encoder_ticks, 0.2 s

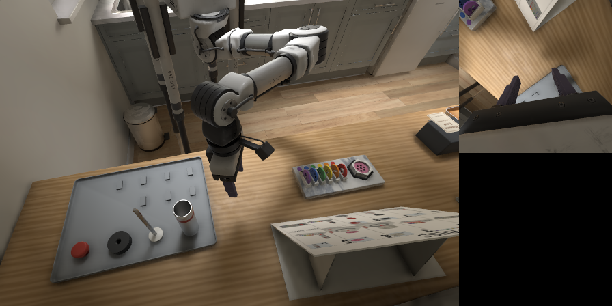R joints -29 104 83 100 84 98 -121, 734 -163 1075, 13 12 -98, 77 -64 3, 64. Torso joints 684. Base. Camera 979 -298 1533, -56 27 -78, 45 89 -1
1713,3234,2990,3184,3006,3168,669,64,684,0,0,2048

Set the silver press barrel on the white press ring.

1800,3228,2993,3115,2973,3169,617,64,684,0,0,2048
